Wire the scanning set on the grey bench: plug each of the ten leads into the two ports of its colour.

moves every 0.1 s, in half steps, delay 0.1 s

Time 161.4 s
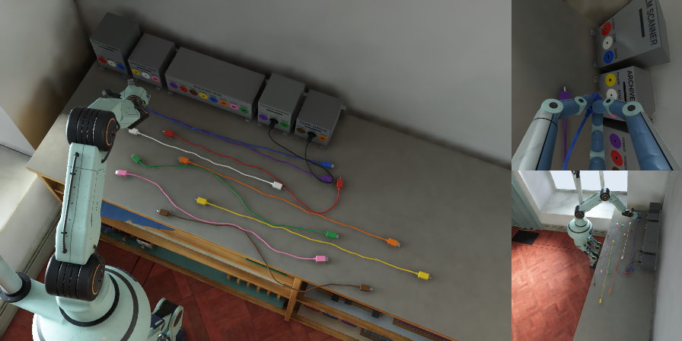C564 R393903520483562577577459549005t500486645i501501639m487509645e399795419

R466498512503526500500
R466500512502526499500t499526483i492498496
R467500514500526500500
R469498513501526502500
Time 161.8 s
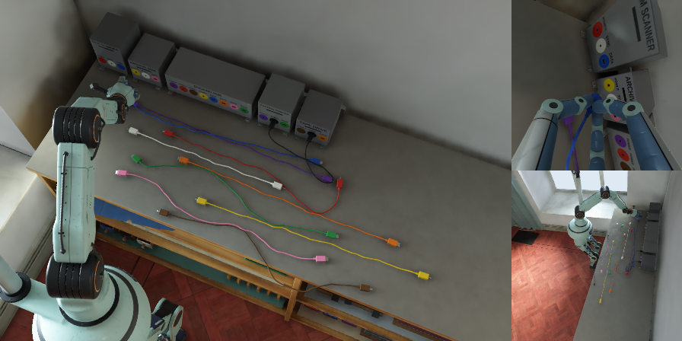C564 R386903523499561579585458533005t500486645i501501639m487509645e390796420

R467498514503526500500i493499497m526471471
R466500515503528500500
R464504516503530500500
R462504520503532500500t499526482i494500498m526470470
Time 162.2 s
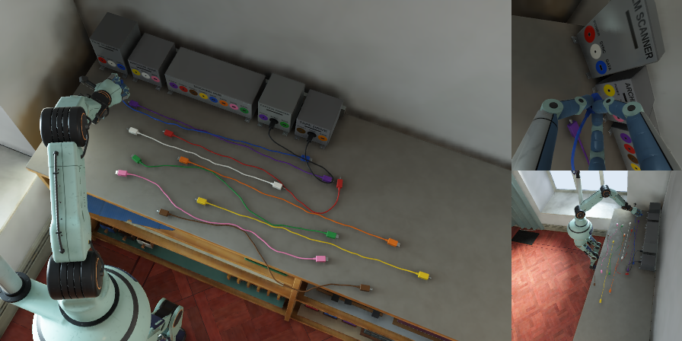C564 R380903526514560579590458515005t500485645i501501639m487509645e381798422

R463510525503534500500
R464514529501536502500t499525483
R478524533501528502500
R489532537501520502500
